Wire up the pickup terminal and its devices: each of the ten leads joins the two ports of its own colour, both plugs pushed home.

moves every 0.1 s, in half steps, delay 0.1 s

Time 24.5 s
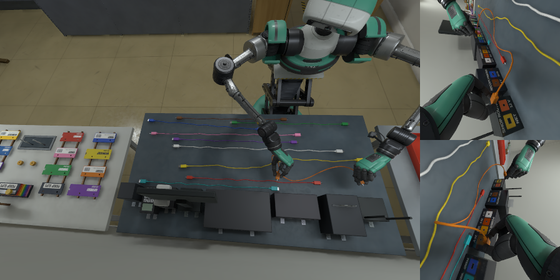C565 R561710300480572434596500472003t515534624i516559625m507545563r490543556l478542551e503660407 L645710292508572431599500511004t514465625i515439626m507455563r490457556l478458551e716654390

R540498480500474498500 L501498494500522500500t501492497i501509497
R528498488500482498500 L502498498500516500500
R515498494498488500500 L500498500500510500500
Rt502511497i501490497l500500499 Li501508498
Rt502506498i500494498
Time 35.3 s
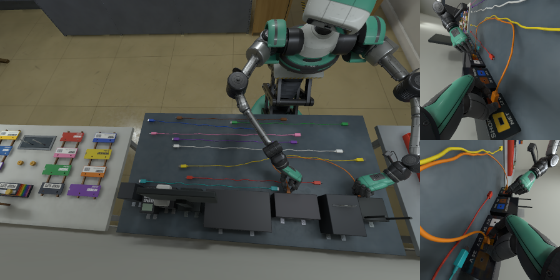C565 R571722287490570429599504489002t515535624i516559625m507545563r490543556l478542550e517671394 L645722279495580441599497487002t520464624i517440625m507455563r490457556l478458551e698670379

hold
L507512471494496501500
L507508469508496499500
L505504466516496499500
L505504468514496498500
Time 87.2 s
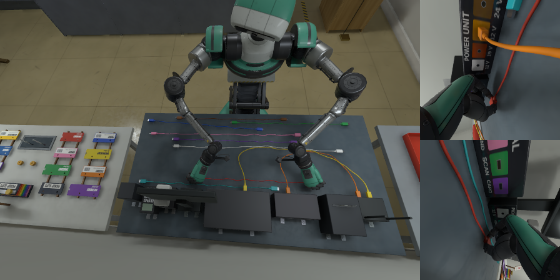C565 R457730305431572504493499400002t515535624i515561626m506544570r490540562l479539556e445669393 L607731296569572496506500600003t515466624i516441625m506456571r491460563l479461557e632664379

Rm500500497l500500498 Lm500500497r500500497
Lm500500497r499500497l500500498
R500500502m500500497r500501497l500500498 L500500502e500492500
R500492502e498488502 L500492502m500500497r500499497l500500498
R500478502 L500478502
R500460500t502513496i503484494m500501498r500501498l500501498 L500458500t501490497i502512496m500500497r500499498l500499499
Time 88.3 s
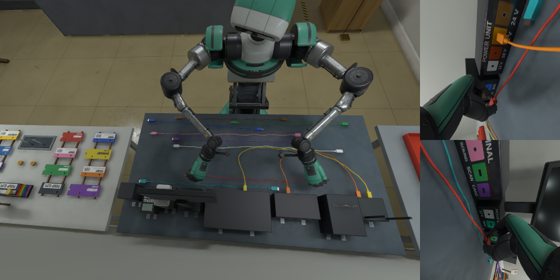C565 R460719305431572500500500400004t515533624i516560626m507545563r490542556l478541551e443664395 L606720296569572491513500599005t515468624i516441626m507455563r490458556l478459551e635658381

R546476503500464500500e484484514 L481478505500536500500e529486521
R548482504500462500500e486486514 L481482505498538500500e533482524
R550484504500462500500e486490514 L479484505500538500500e532488526
R548484504500462500500e486494514 L479484505500540500500e530494525
R548486502500462500500e488494512 L479484505500540500500
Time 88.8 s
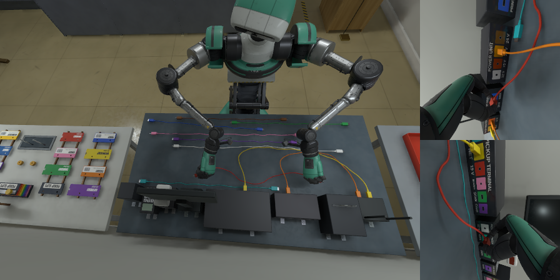C565 R471713305434572478531500405004t515533624i516559626m507545564r490542556l478542551e439660398 L601714296563572470543500590005t515467624i516441626m507455563r490457556l478458552e643654387

R546490501500460498500e488494512 L481488505500538500500t501491497i501508497
R547492500500460498500 L481492503500538500500t501492498i501507498
R547496500500460500500t501511497 L481496503500538500500
R545496497500462500500t501509497i501493498m500500499r499501500 L481496503500540500500
R545498499500462500500t501511497i501491497 L482498501500540500500t501491497i502510497
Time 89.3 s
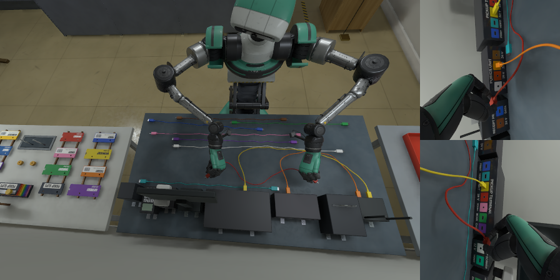C565 R484711304445572457562500422004t515533624i516560626m507545564r490542556l478542551e436659401 L595711297549572451571500570005t515467624i516440626m507455563r490457556l478458552e650654392

R547496500500462498500t502512496i502488496 L482498501500538502500t501492497i502509497
R547496500500460498500t502513496i502486496 L482498501500538502500t501490497i502511497
R545496497500460500500t502515495i502485495 L481498503500540500500t501489497i501512496l500500499e505482509
R545498497500460500500t502517494i503483494 L482496501500540500500t501487496i501513495e499480504
R545498497500462500500 L482496501500540500500t502485495i502515494e500490502
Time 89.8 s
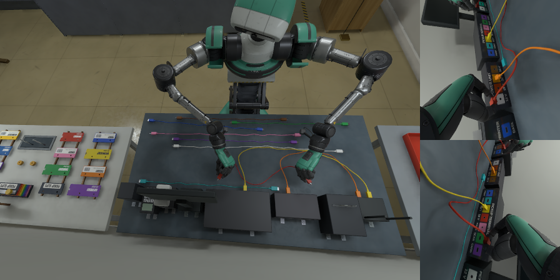C565 R497710303463572441585500448003t515534624i516560626m507545563r489543556l478542551e436659402 L589711297529572437591500542004t515467624i516441626m507455563r490457556l478458551e653653396

R545496497500462498500 L482496501500538500500t502483494i503516494e502506500
R545498497500460500500 L484498499500538500500
R543496495500462500500 L484498499500538500500t501486495i502513495m500500499
R537498496500468500500e516494486 L484498499500534500500t502485495i502515494
R531498497500474498500e512502490 L486498502500528500500t502484495i503516494
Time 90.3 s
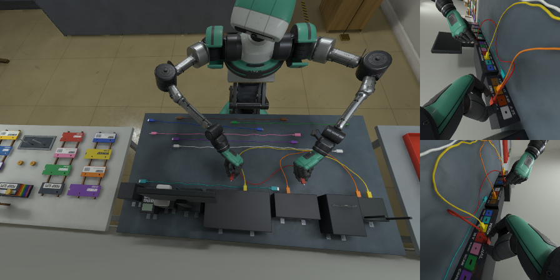C565 R509710301485572432598501479003t515534624i516560626m507545563r489543556l478542551e439656399 L584710296506572431600500509004t515466624i516441625m507455563r490457556l478458551e653655396

R520498499500482500500t502512497i502487496 L489496502500520500500t502486496i503514495
R512500502500488500500t501507498i500492497 L493500503500512500500t501492498i501509498
R506498501 L498498500t501493498i500507498
Rt501508498 Lm500500501
Ri501492498m500500501 Lt501493498l501500501
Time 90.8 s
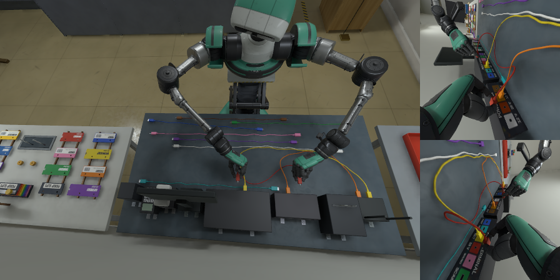C565 R515709301496572431600500494004t515533624i515560626m507545563r489543556l478542551e441657397 L581710296495572431600500494004t515467624i516440626m507455562r490457556l478458551e653660395

hold
hold
hold
R498508500 L500506498
R499518496500502500500 L499516496
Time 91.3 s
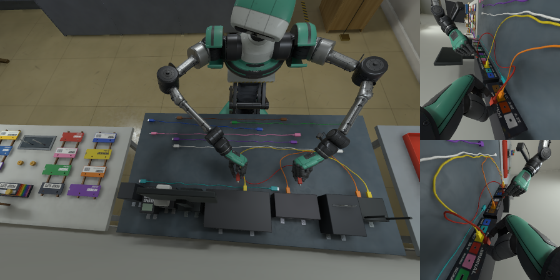C565 R515709301496572431600500494004t515534624i515560626m507545563r489543556l478542551e441657397 L581710296495572431600500494004t515467624i516440626m507455563r490457556l478458551e653660395

R499532492498504500500 L499530492504500499500
R500542488498504500500 L498542488
R498546486498504500500 L499546484506498501500
R498542486 L499544484504498501500
R498530488498502500500 L500530486
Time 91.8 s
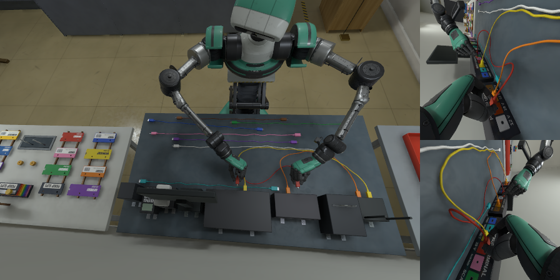C565 R514718298494572430600500491004t515534624i515560626m507545563r489543556l478542551e443661395 L581718294496574433600500494004t515467624i516440626m507455563r490457556l478458551e650663392

R498520488 L500518488502500500500
R500508490500502500500 L500506490
R501502494 L499502492
hold
R500498500
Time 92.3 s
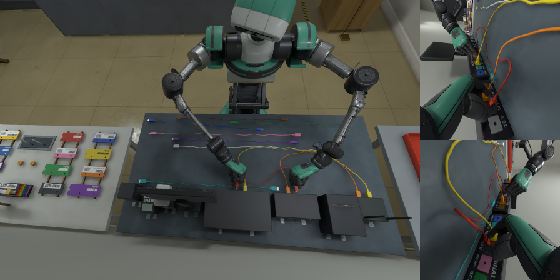C565 R514722295493571430599500490004t515534624i515560626m507545563r489543556l478542551e445663393 L581723291496575434600501494004t515467624i516440626m507455563r490457556l478458551e647667389

hold
hold
R500500500496498501500 L500500502496500499500e504492503
R498498500492496501500e495496503 L500500502494498501500
R498498500 L500498500494498501500
R498496498 L501498496
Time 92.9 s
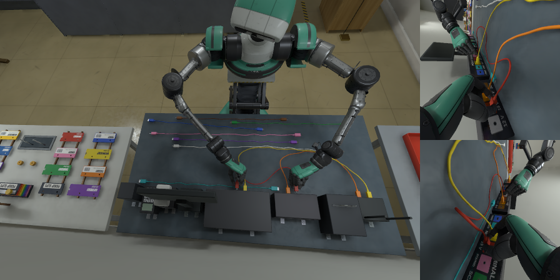C565 R514722295494569428600500491004t515534624i515560626m507545563r489543556l478542551e444663393 L581723290496573432600501495004t515467624i516440626m507455563r490457556l478458551e648666390

R500500498
hold
hold
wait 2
L500498500
R500500498 L498498498
